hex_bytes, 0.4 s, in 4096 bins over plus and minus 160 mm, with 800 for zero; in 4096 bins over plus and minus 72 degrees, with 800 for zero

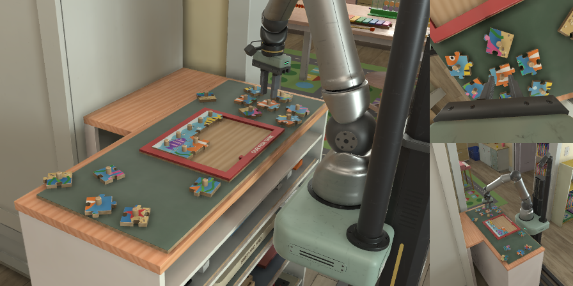R 179 583 1450, 0 100 -1, -68 0 74, 30. Base. Camera 643, 1 46 89, 100 -3 0

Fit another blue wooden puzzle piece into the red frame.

7BA80C8608017FF809BA5800800800
